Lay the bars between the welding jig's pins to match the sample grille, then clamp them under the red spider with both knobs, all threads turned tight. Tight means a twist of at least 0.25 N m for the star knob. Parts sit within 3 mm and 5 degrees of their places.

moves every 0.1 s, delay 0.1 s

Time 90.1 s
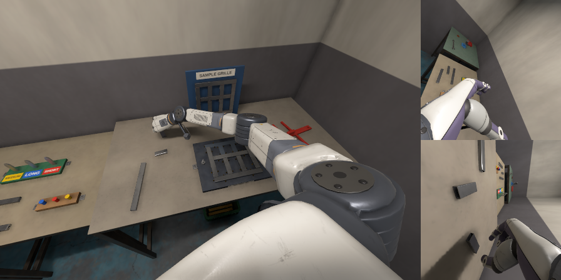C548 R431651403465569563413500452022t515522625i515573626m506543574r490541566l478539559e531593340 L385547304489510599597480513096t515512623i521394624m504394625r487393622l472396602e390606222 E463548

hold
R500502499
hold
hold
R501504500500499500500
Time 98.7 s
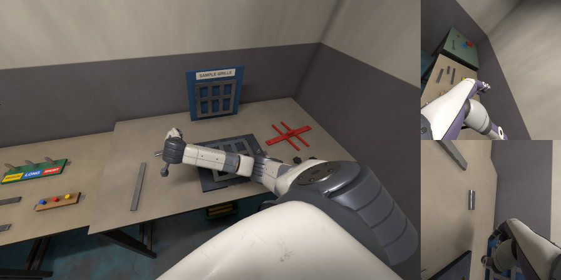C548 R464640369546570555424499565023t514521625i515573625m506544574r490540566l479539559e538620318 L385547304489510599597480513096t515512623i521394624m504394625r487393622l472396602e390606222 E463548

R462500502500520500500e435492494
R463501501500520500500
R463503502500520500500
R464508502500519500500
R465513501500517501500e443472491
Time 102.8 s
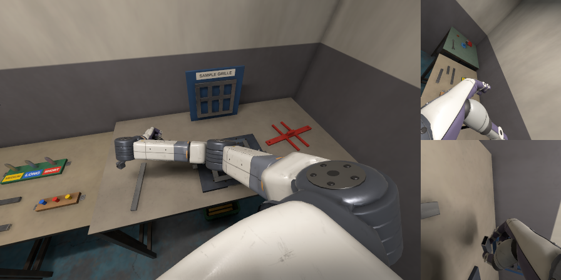C548 R448641369560571538447500585009t515529624i516562625m507544566r490541558l479540553e515606327 L385547304490510599597480512096t515512623i521394624m504394625r487393622l472396602e390606222 E463548

R547498500500479499500t501514496i502487496m500500497r500501498
R546499500500479499500m500501498l500501499
R545501501499480500500r500501499l500501499
R546500501500480500500t501511497i502489496e573483508
R546500501500480500500t501513497i502487496r499501499
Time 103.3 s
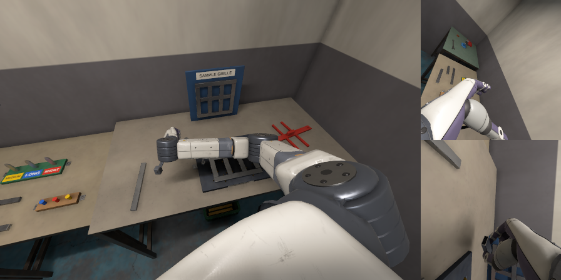C548 R470641371543570556421500561009t515529624i516562625m507545563r490542556l478542551e551604333 L385547304490510599597480512096t515512623i521394624m504394625r487393622l472396602e390606222 E463548

R546500501500479500500t501512497i501489496
R546500501499480500500
R546500502499480500500r500501500
R546500502500480500500t501510497i502490497
R546500502500479500500t501512497i502489497
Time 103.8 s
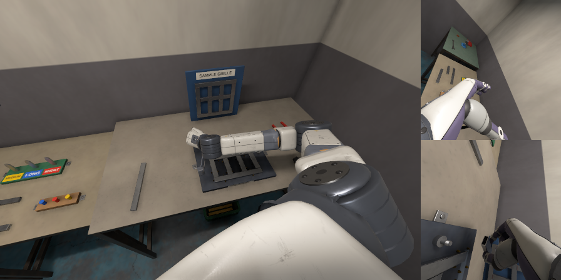C548 R492641372522570568405500530010t515529624i515562625m507545563r490543556l478542551e585587331 L385547304490510599597480512096t515512623i521394624m504394625r487393622l472396602e390606222 E463548

R547500502500479500500t501513496i502487496
R547500502499480500500
R546500503500480500500
R542500503500481501500
R531502501499486500500t501510498i502490497
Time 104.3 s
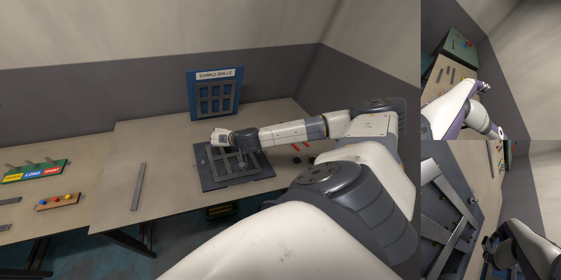C548 R513640373497570572400500496009t515530624i515562625m507545563r490543556l478542551e605562321 L385547304490510599597480512096t515512623i521394624m504394625r487393622l472396602e390606222 E463548

R520503501499491500500t501506499i501494499
R513504501500494500500t501505499m500500501r500500501l501500501
R513503501500495500500r500499501
R513503500499495500500t500505499m500499502l501499501
R514502501500495500500i501494498r500499501l500499501
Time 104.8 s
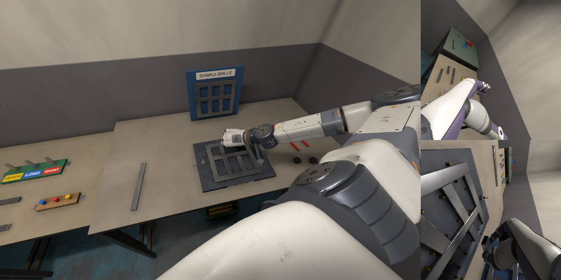C548 R521642373489570570401500484010t515529624i516563626m507545564r490542557l479542552e608555318 L385547304489510599597480512096t515512623i521394624m504394625r487393622l472396602e390606222 E463548

R514504501500495500500
R513508501500496500500i500495499m500500501r500500501l500500501
R514512501500497500500i500495499m500500501
R513515500
R511515500500498500500t500507498i501493498
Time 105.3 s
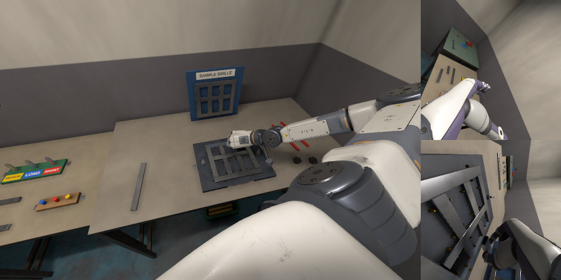C548 R528646374485570570402501478010t515529624i515563626m507544565r490542558l478541553e609554317 L385547304489510599597480512096t515512623i521394624m504394625r487393622l472396602e390606222 E463548

R506515500
R502511500
R499506500t500506499
R499502500t500507499i501493498
hold
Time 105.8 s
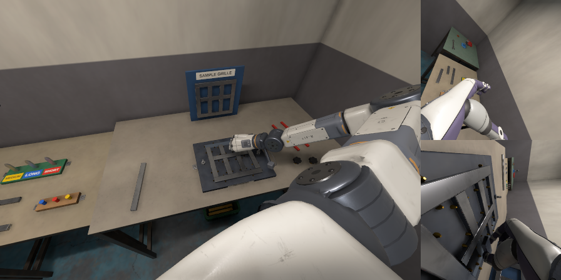C548 R530651374484570569403501477010t515529624i515563625m507544565r490542558l478541553e608556318 L385547304489510599597480512096t515512623i521394624m504394625r487393622l472396602e390606222 E463548

hold
hold
R499501500503503501500
R499502501506506502500t501506499i501494499
R501505501506505501500m500500501
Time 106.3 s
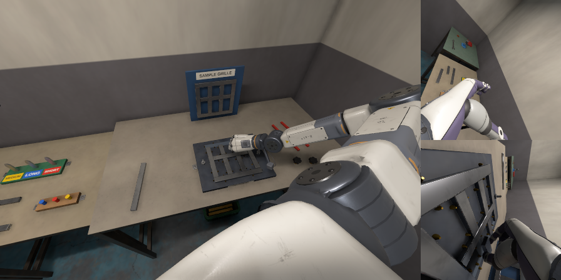C548 R529651374485568572402500480010t515529625i515563625m507544565r490542558l478541553e608557319 L385547304489510599597480512096t515512623i521394624m504394625r487393622l472396602e390606222 E463548

R502505502r500500501
R501505501t500505499i501494499l501499501
R499505500m500500501
R499506499m500500502r500499501
R500505499l500500501
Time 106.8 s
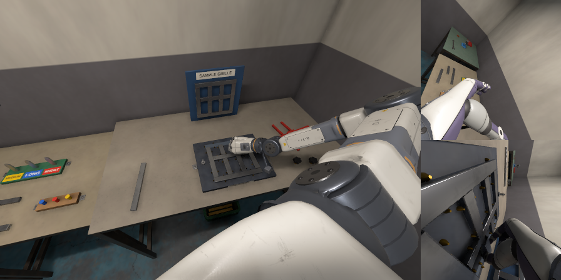C548 R530654374487565575402501482010t515529625i516563626m507544567r490542559l479540554e607559319 L385547304489510599597480512096t515512623i521394624m504394625r487393622l472396602e390606222 E463548

R501504499t500504499i500495499
R501503499i500496499r500500501l500500501
Rt501503499i500497499m500500501r500500502l501500501
R500502499m500500502l501500502
Rt501502499i500497499m500500503r500499502
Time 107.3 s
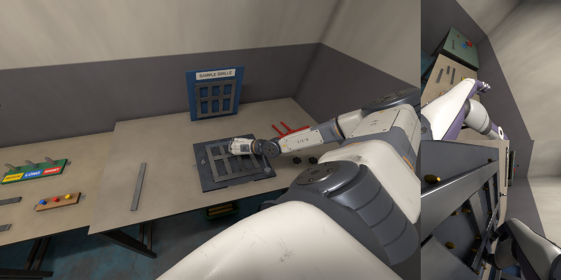C548 R530655374487565575402500482010t514528625i515563626m507544569r490541561l479540555e607560320 L385547304489510599597480512096t515512623i521394624m504394625r487393622l472396602e390606222 E463548

Rt501504499i500496499
Rt501506499i500495499m499500500
Rt501504499i501497499m500500499
Rt500501500i500499500
R500497500t500498500i500502500
R500491500t500496500i499504500
R498482500t500499500i500501500
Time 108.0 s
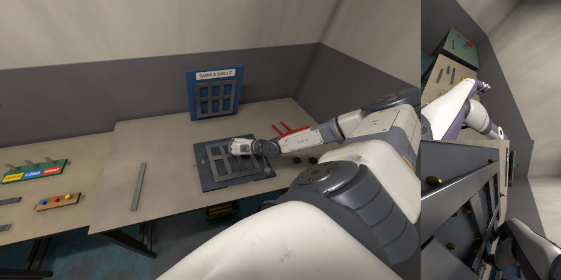C548 R530654374487565574402501482013t514526625i515565626m507544570r490540563l479540557e607559319 L385547304489510599597480512096t515512623i521394624m504394625r487393622l472396602e390606222 E463548

R493473497t500495500i500507500m500500501
R485469494t501495500i500507500m500500502r500500502l500500501
R475474489499500500500t501496500m499499503l500500502
R468481486m499500502r500500502l500499502
R461488483m500500502r500500502
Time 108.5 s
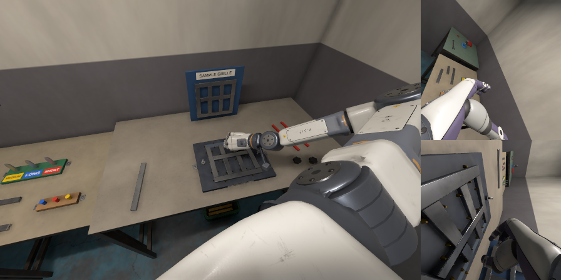C548 R521642370487566574402500482021t515521625i515572626m506543572r490540565l479540558e609555318 L385547304489510599597480512096t515512623i521394624m504394625r487393622l472396602e390606222 E463548

R454494480499501500500m500500502l500499501
R448499476
R447500476499501500500e477536519
R447500476499501500500
R446499477499501500500
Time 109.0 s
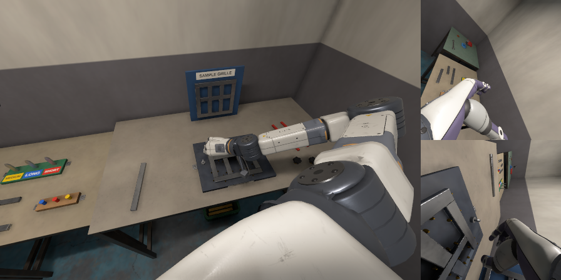C548 R497640359488567573401500484022t515521625i515573626m506543574r490540566l479539559e600569326 L385547304489510599597480513096t515512623i521394624m504394625r487393622l472396602e390606222 E463548

R446501475498501500500
R446500476
R447500476499501500500e452537517
R447500476e448534515
R447499476499501500500
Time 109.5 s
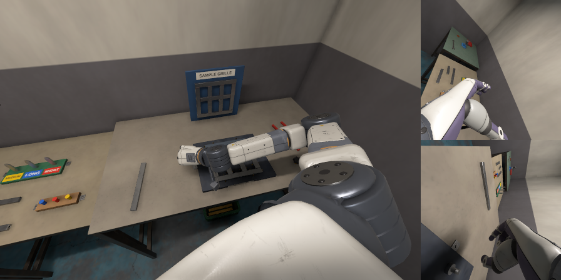C548 R470640347489569572401500486022t515521625i515573626m506543574r490540566l479539559e578588334 L385547304489510599597480513096t515512623i521394624m504394625r487393622l472396602e390606222 E463548

R447499477499501500500
R447500477499502500500
R446500476499501500500
R446500476499501500500e439520497
R447500476499501500500e440515494
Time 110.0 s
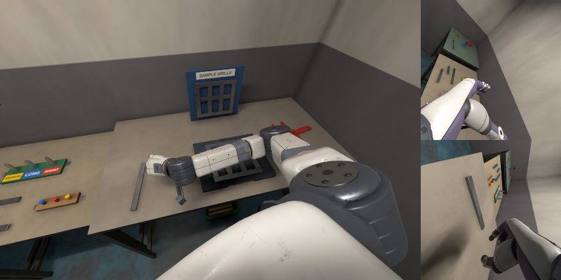C548 R444640335491570571401500488022t515521625i515573626m506543574r490540566l479539559e549602335 L385547304489510599597480513096t515512623i521394624m504394625r487393622l472396602e390606222 E463548

R448504477499501500500e442514490
R453511478499501500500e449514485
R461518482
R474523488
R487524494
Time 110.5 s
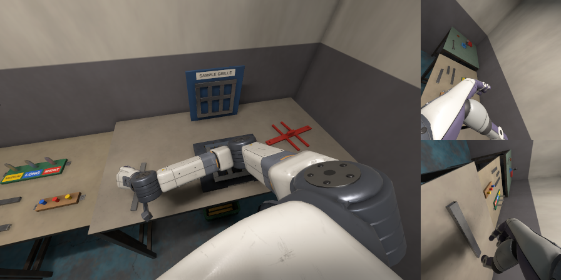C548 R423647326493571570401500489022t515521625i515573626m506543574r490540566l479539559e526609328 L385547304489510599597480513096t515512623i521394624m504394625r487393622l472396602e390606222 E463548

R495520497
R499513499
hold
hold
R500500501499500500500
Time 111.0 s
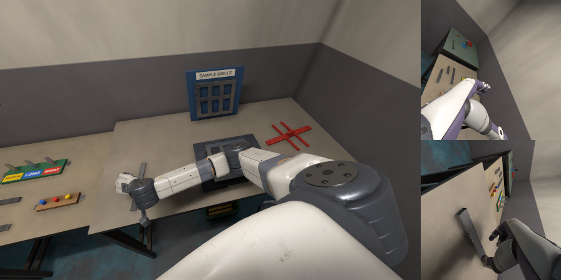C548 R421652325492571570401500489022t515521625i515573626m506543574r490540566l479539559e525611326 L385547304489510599597480512096t515512623i521394624m504394625r487393622l472396602e390606222 E463548

hold
hold
R501504500
R501508499501501500500
R502513499
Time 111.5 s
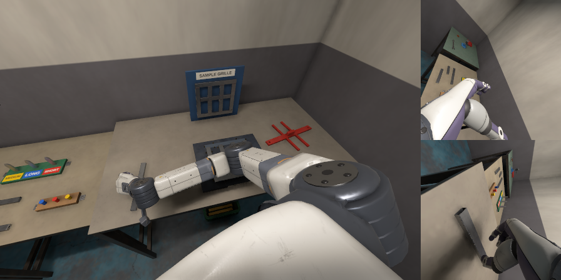C548 R422654325493571570401500490022t515521625i515573626m506543574r490540566l479539559e526612325 L385547304489510599597480512096t515512623i521394624m504394625r487393622l472396602e390606222 E463548

R501514499
R501513501
R500510500
R500505500
hold
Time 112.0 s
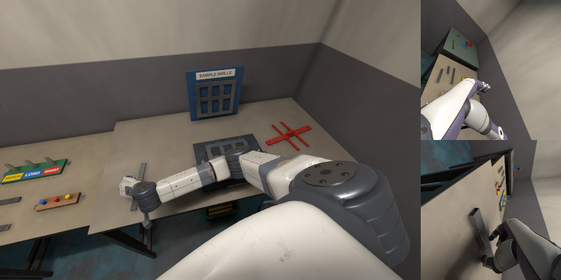C548 R422659325493571570400500490022t515521625i515573626m506543574r490540566l479539559e526614324 L385547304489510599597480512096t515512623i521394624m504394625r487393622l472396602e390606222 E463548

hold
Rt500511500i500493500
hold
Rt500506500i500492500
Ri500496499
Rt501507498i501490498m500500499r500500499
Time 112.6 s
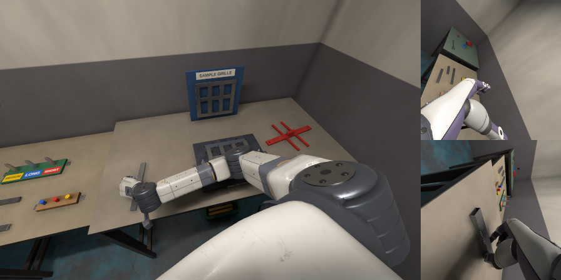C548 R422659325493571570401500490011t514529625i515566626m506543574r490540566l479539559e526614324 L385547304489510599597480512096t515512623i521394624m504394625r487393622l472396602e390606222 E463548

Rt501508498i501490498m500500497r500500497l501500497
R500497500t501510497i501490497
R500491500t501509498m500500497r500500497
R501480501t501508498i501492498m500500497r500500497l501501497e499492508
R503469503500501500500i501493498m500500497e499488512
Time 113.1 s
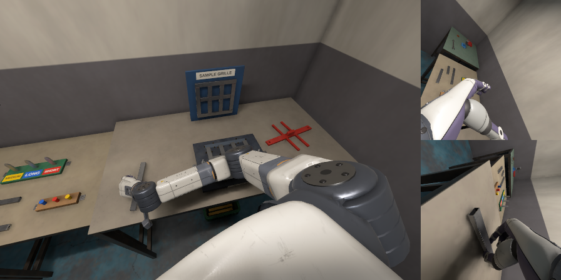C548 R422656325493571570400500490008t515530624i515563625m506543570r490540562l479539556e526612325 L385547304489510599597480512096t515512623i521394624m504394625r487393622l472396602e390606222 E463548

R511463507500504500500i501492498m500500497r500500497e504488512
R522462514500509500500t500510497i501490497m500500497r500500497l500500498e511490511
R533471520500514500500t501511497i502489497m500500497l500500498e517493509
R538482524500518500500t501512496i502488496m500500497r500501498e519497506
R540493525500519500500t500514496i502487496m500500497l500501499e520500503
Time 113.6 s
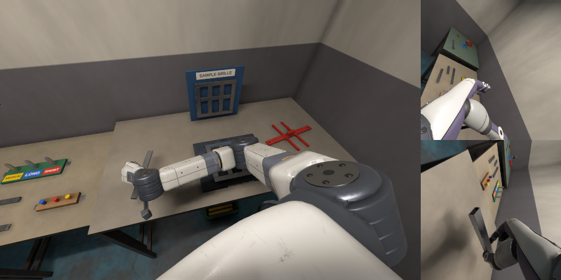C548 R434641332505571570400499507008t515530624i515564625m507543566r491540558l479540553e532608330 L385547304489510599597480512096t515512623i521394624m504394625r487393622l472396602e390606222 E463548

R541498526500520499500t500515495i502485495m500501498r499501498l500501499e521501501
R541500526500520499500t501516495i503484495m500501498r499501499e521501501
R541500526501520500500m500501499r499501499l500501499e520500501
R541500527501520500500t502517495m500501499
R540500526500520500500r500501499
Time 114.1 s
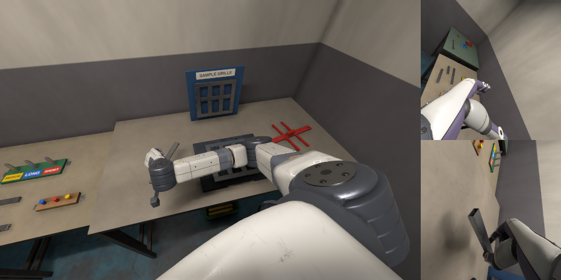C548 R455640345527571565408499539008t515531624i517563625m507545563r490542557l478541551e543608331 L385547304489510599597480512096t515512623i521394624m504394625r487393622l472396602e390606222 E463548

R540499526500520499500
R540500526500520499500
R541500527500520499500t501515496i501484495r500501499e520494502
R542500527500520500500
R541499526501519500500t501514496i501485495
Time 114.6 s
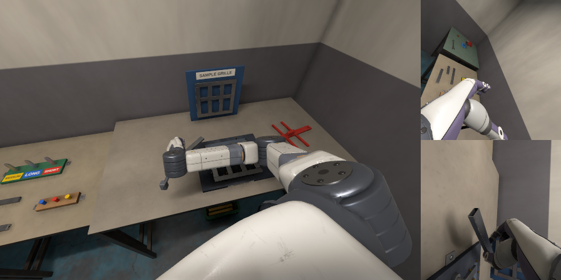C548 R476640358548571552427500568009t515531624i515563625m507545563r490543556l478542551e553606331 L385547304489510599597480512096t515512623i521394624m504394625r487393622l472396602e390606222 E463548

R541500527501519500500t502513496i502486496
R540499528500519500500t502512496i502488496
R541500527500520499500t501511497
R541500527500520499500i502489497e515492502
R542500528500520500500t501513496i502488496e516490503
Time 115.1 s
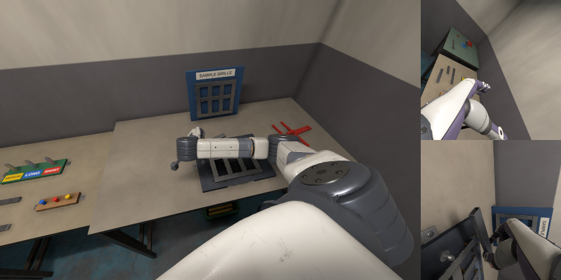C548 R497641371562571533453500588009t515530624i515563625m507545562r490543556l478542551e562604331 L385547304489510599597480512096t515512623i521394624m504394625r487393622l472396602e390606222 E463548

R542501528500518500500t501515496i502486496
R542506527500516500500
R538512523500512500500
R528518517500507500500t500514496
R516520510t500512496i502486496
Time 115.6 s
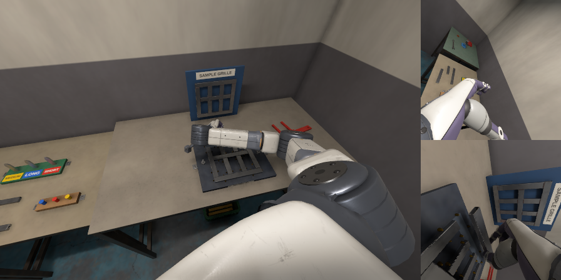C548 R516645382568571517476500597008t515531624i515564626m507545562r490543556l478542551e570601330 L385547304489510599597480512096t515512623i521394624m504394625r487393622l472396602e390606222 E463548

R507518505501501500500t500511497i502487496
R502512501i502488496
Rt501510497
Ri502489497
Rt501512497i502488497
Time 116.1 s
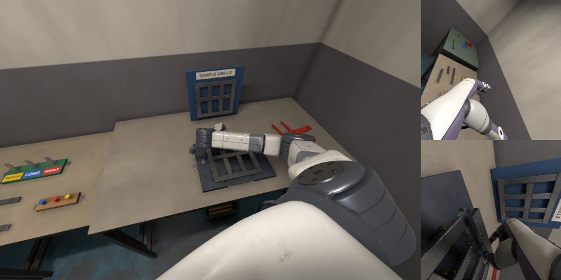C548 R518650383568571517477500597009t515530624i516563625m507545562r490543556l478542551e570602329 L385547304489510599597480512096t515512623i521394624m504394625r487393622l472396602e390606222 E463548

Rt501514496i502487496
Rt501515496i502486496
R500501499500501500500t501513496
R500502499500502500500i501487496
R500504499t500512497i501488496
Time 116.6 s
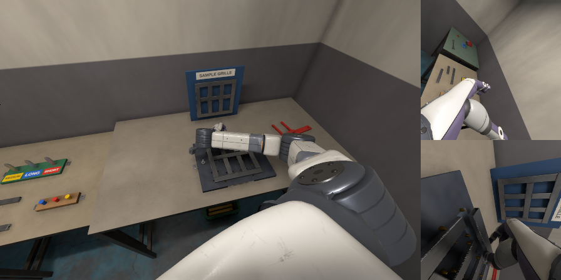C548 R518650383569571516478500597009t515531624i516563626m507545562r490543556l478542551e570602329 L385547304489510599597480512096t515512623i521394624m504394625r487393622l472396602e390606222 E463548

R500505500t500511497
R500506500
R500506500i502489497
R500506500
R500505500
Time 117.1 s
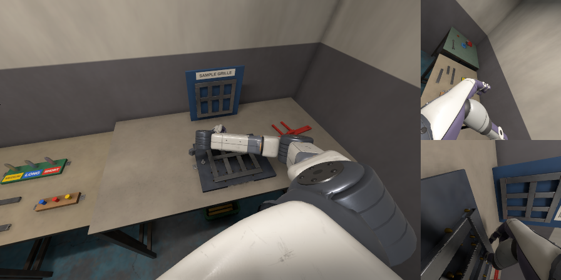C548 R518653383569571516478499598009t514531624i516563625m507545562r490543556l478542551e569603329 L385547304489510599597480512096t515512623i521394624m504394625r487393622l472396602e390606222 E463548

R500505500
R501506500t503511497
R501506500
hold
hold
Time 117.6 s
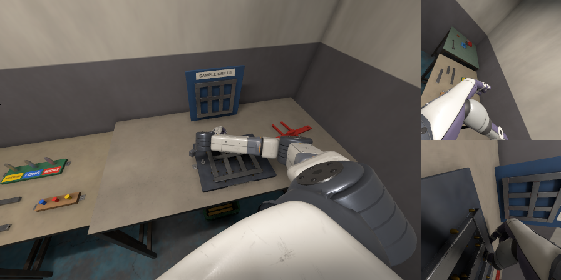C548 R518655383569571516478500598009t514531624i516564626m507545562r490543556l478542551e569604328 L385547304489510599597480512096t515512623i521394624m504394625r487393622l472396602e390606222 E463548

Rt502508498i501492498
R500499500t500502499i500498499
R500495500t500499500i500501500
R500489500t499497500i500503500
R500479500t499495500i500505500
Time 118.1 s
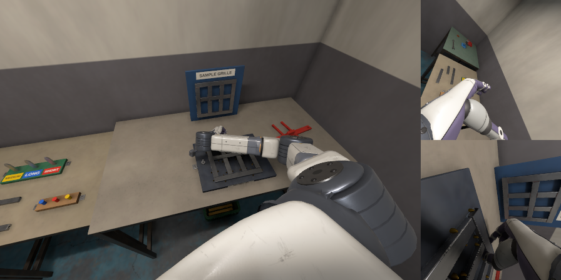C548 R518653383569571516478500598011t515529624i516565626m507545562r490543556l478542551e569604328 L385547304489510599597480512096t515512623i521394624m504394625r487393622l472396602e390606222 E463548

R500472499t500496500m500499502r500499502l500499501e503488507
R499466494t500497500m500499506r500499504l500499503
R499465488m500498507r500497504l500499503
R499472481m500499507r500499506l501499505
R499481478m500500506r500499503l500499504
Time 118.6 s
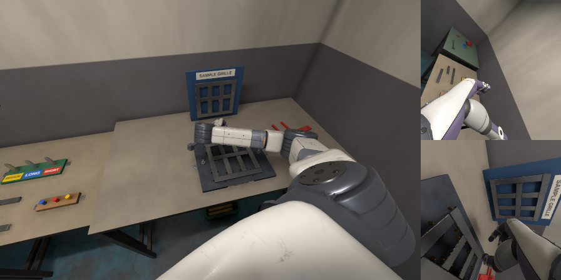C548 R518638379568571516478499598017t514525624i516570626m507543570r490540560l478540554e572599331 L385547304489510599597480512096t515512623i521394624m504394625r487393622l472396602e390606222 E463548

R498491478t501500500m500500502r500500503l500500503
R499496483m500500502r500500502l500500502
R499499490i499500500m500500502r500500502
Rr500500502
Rr500500502l501500501
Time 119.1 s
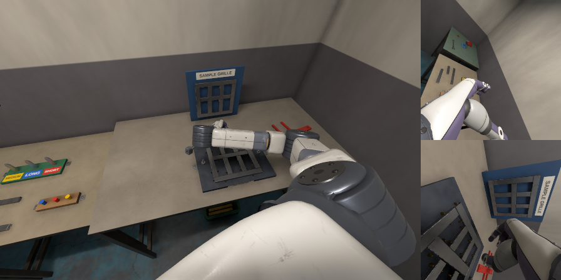C548 R518636372569571516478499598017t515525624i515570626m507543574r490540565l478540558e572600330 L385547304489510599597480512096t515512623i521394624m504394625r487393622l472396602e390606222 E463548

hold
hold
Rl500499501 B499500496
B498501486
B496502471
B494503455
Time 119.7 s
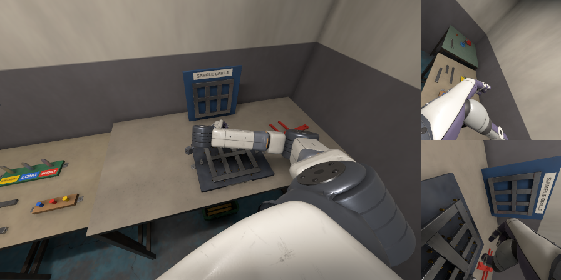C548 R518636372569571516478500598017t515525624i515570626m507543574r490540566l479539560e573600330 L385547304489510599597480512096t515512623i521394624m504394625r487393622l472396602e390606222 E463548

B492503441
B490503432
B489503425
B488503424
R500499499500500499500 B488502426
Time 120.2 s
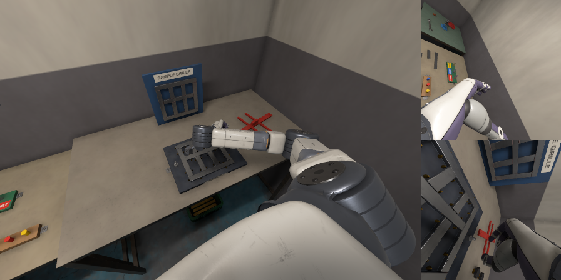C548 R518636372568571516478500598017t515525624i515570626m507543574r490540566l479539560e572599330 L385547304489510599597480513096t515512623i521394624m504394625r487393622l472396602e390606222 E463548

B489502431
R500500500 B491501440
B493500452
B495500467
B498500484
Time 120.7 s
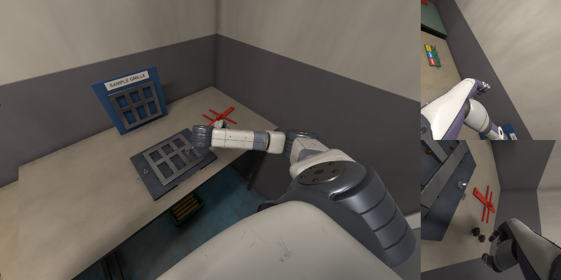C548 R517636372569571516478500598017t515525624i515570626m507543574r490540566l479539560e572599330 L385547304489510599597480513096t515512623i521394624m504394625r487393622l472396602e389606222 E463548

hold
hold
hold
hold
hold
